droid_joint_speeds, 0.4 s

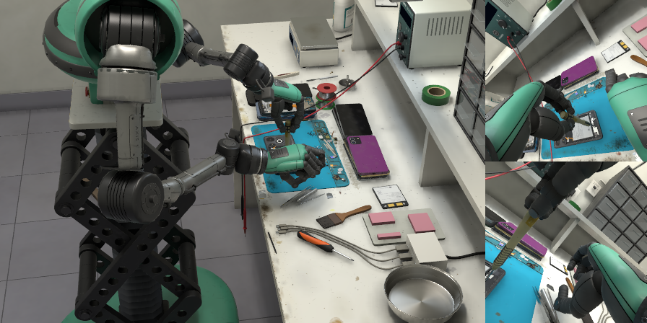R joints -7 32 -49 108 112 50 -86, 399 -94 815, 62 1 -79, 79 2 62, 16, tips 17 25 106, 17 68 107, 6 44 74, -10 41 66, -21 39 60. L joints 20 15 -62 117 -17 -106 71, 352 5 893, 2 7 -100, -96 -26 -4, 5, tips 15 -38 124, 24 -57 125, 6 -58 125, -11 -43 56, -22 -42 51. Torso joints 340. Base. Camera 75 -1509 1888, 9 81 -58, 99 -12 -1

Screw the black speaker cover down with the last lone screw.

[0.00, 0.00, 0.00, 0.00, 0.00, 0.00, 0.00, 0.84, 0.000, 0.000, 0.000, 0.000, 0.000, 0.000, 0.000, 0.000, 0.000, 0.000, 0.000, 0.000, 0.000, 0.000, 0.000, 0.00, 0.00, 0.00, 0.00, 0.00, 0.01, 0.00, 1.00, 0.000, 0.000, 0.000, 0.000, 0.000, 0.000, 0.000, 0.000, 0.000, 0.000, 0.000, 0.000, 0.000, 0.000, 0.000, 0.000, 0.000, 0.000, 0.000]
